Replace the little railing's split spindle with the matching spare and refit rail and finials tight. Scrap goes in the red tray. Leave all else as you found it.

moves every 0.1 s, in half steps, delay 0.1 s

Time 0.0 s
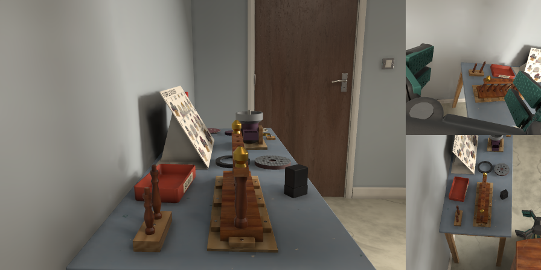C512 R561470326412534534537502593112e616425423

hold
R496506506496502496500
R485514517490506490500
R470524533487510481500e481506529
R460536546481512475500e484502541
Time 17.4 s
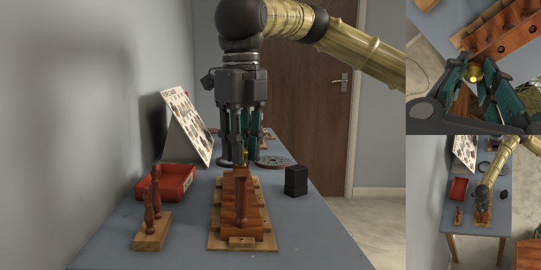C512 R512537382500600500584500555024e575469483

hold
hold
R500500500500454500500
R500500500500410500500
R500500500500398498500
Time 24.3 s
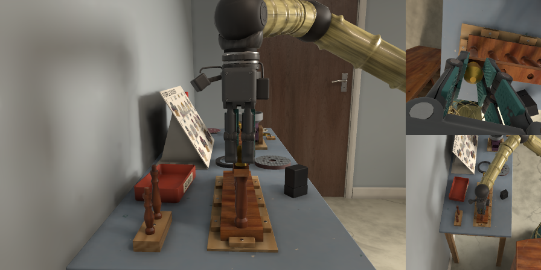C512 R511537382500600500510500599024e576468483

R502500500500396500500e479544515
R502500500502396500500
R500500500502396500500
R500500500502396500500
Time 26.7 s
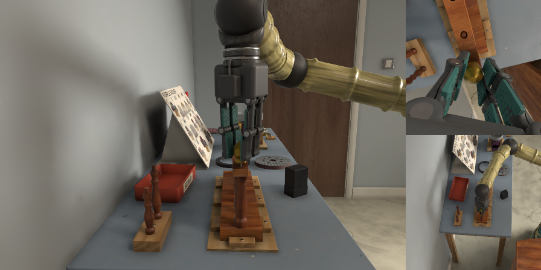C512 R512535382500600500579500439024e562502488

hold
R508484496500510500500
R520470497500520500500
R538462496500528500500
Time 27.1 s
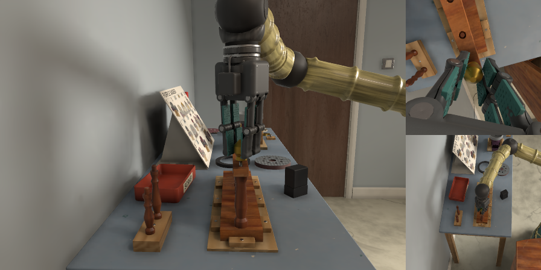C512 R513532382500600500575500433024e563500488

R548466496500534500500
R552492496500536500500
R554524495498534500500
R556552495498534500500e503520522
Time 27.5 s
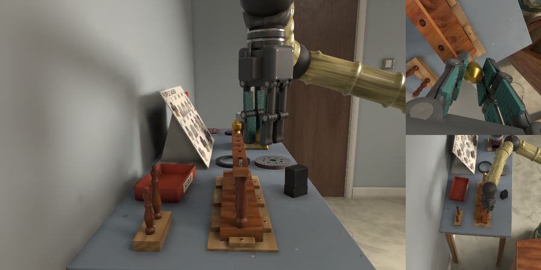C512 R525531381499600500555501416024e565496491

R560570495500536498500
R562578495500536498500
R562578495500534498500
R564578495498534498500
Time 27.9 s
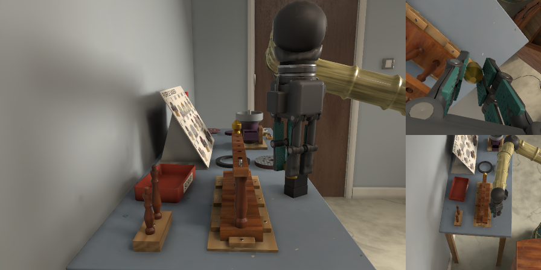C512 R538547380499600500531501405024e565501496

R564580495498536498500
R562576495500536500500e496528510
R558572495500536500500
R542568496500536498500
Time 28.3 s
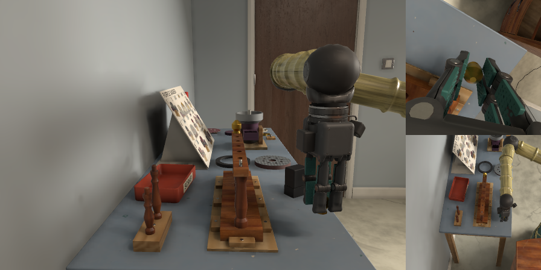C512 R550562379499600500507500400024e565505497

R526560499500534498500
R510542498500528500500
R504528498498522500500
R502514500500512500500
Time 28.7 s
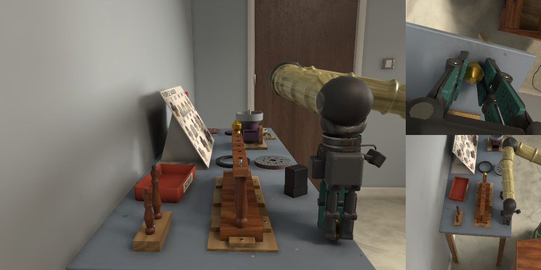C512 R555574378500600500481500402024e564509498

R500506502500504500521
hold
hold
hold
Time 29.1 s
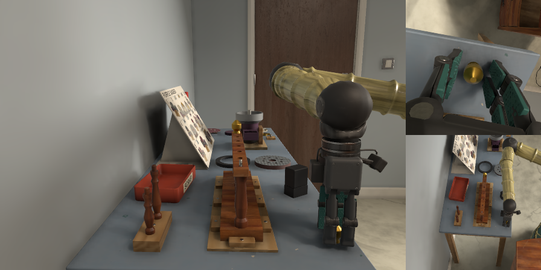C512 R555575379500600500480500402046e564510498

hold
hold
R500488498500510500500
R500476498500520500500
R500468500500526500500
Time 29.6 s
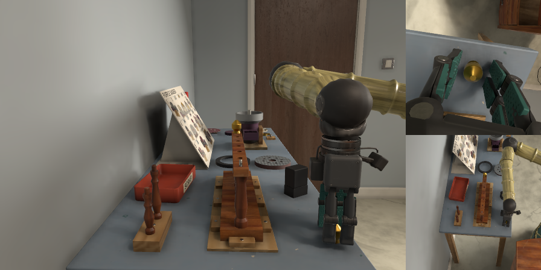C512 R555572378500600500472500404046e564508498

R498464504500532500500
R493462512500536500500e511476513
R491464522500536500514e515480521
R484460537500536500500e521482531
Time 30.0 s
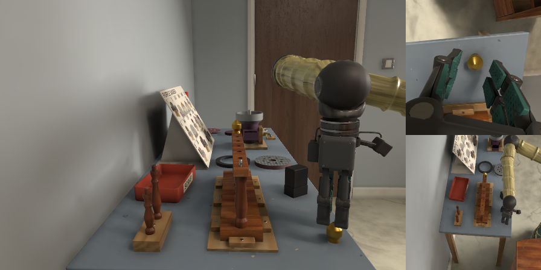C512 R554565381500600500449500414047e567503500

R478454547500536500500
R475456553500536500500
R473460559500536500500
R471462561500536500500
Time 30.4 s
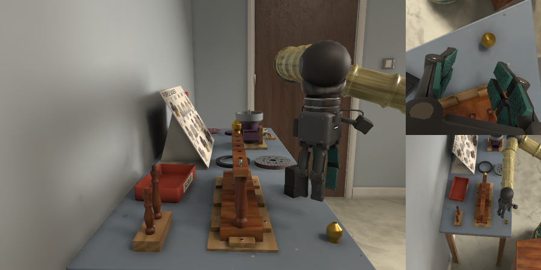C512 R549556391500600500429500429060e571499507

R471464563502534500500
R471464561502534500500
R471464561500536500500
R471464561500536500500e532492540
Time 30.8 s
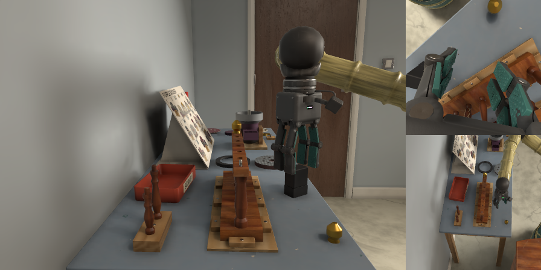C512 R542547406500600500411500454060e581494520

R471466561502536500500e530494537
R471466561502536500500
R471464561500536500500
R471464561500536500500
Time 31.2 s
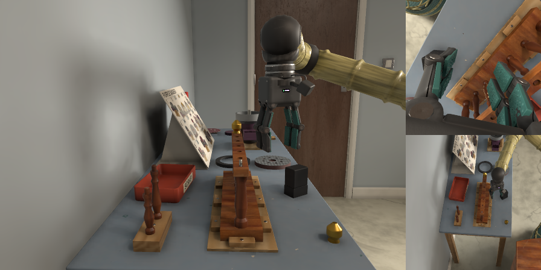C512 R536539420500600500402500480060e588492527

R471464561502534500500
R473464561502534500500
R471464561500536500500
R471466563500536500500
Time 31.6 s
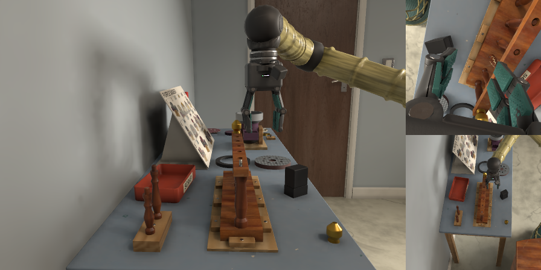C512 R530533432500600500400500504060e593490532

R471470563502536500500e523498521
R469474565502536502500
R469480565502536502500
R473486561500536500500
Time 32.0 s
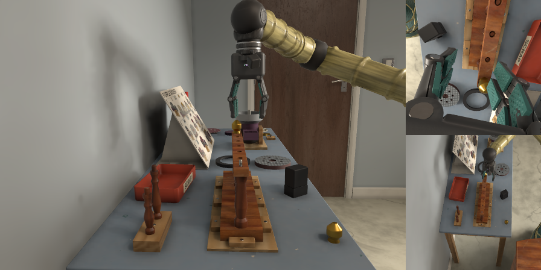C512 R524526446500600500405500531060e599489537

R478494551500534500500
R482498535502528500500
R487498523502522500500
R494498510500512500500
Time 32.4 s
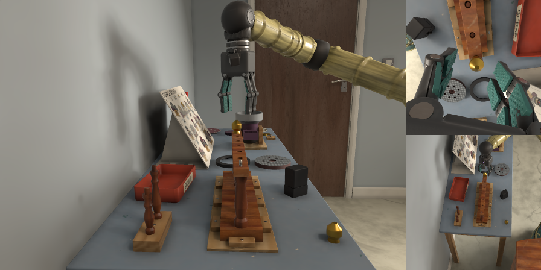C512 R519525457501600500415501552060e602489540

R500498502500504502500
hold
hold
R500500498
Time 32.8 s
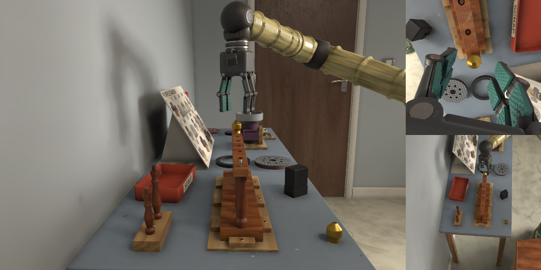C512 R519525457500600500417500556060e603489540

hold
R500510500500500500488
R500526500
R498538500
R498542500
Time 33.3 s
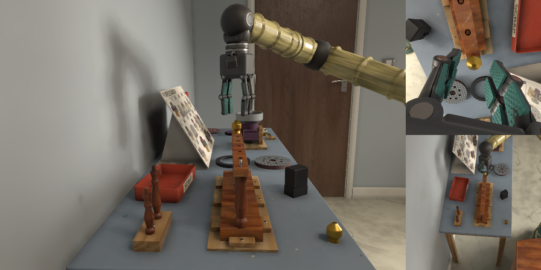C512 R518529458500600500417500556048e603490541

R500538500e496520506
R500534498e496520506
R500524498
R502512498
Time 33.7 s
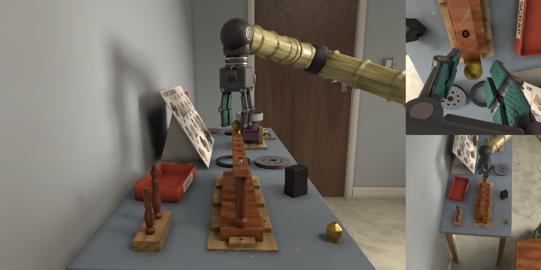C512 R518537458500600500417500556048e602494542

R502502500
R500500500
R500500500500500500469
hold
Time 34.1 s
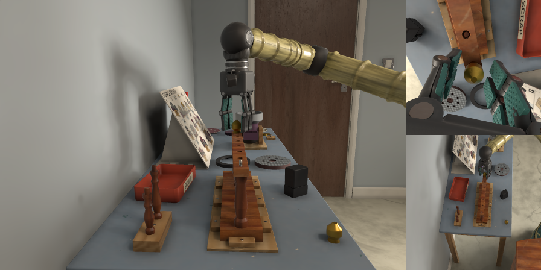C512 R518538458500600500417500556048e602494542

hold
hold
hold
hold
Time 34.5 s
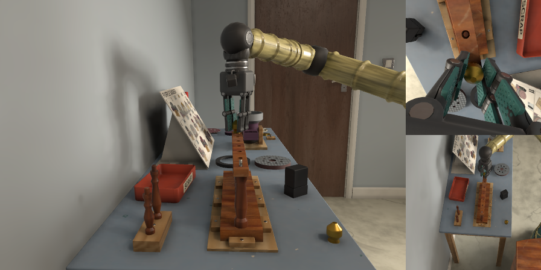C512 R518538458500600500417500556024e602494542

hold
R500500498500500500490
hold
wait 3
R500500498500486500500
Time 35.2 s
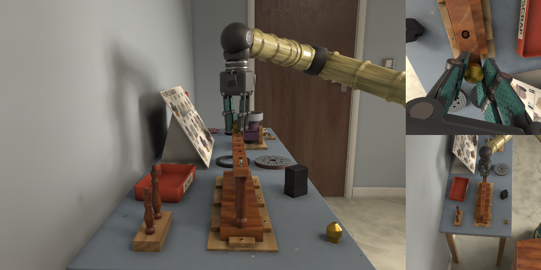C512 R518538458500600500417500556024e602494542

R500500498500470500500
R500500498502452500500
R500500498502436500500
R500500498500418500500e494518502
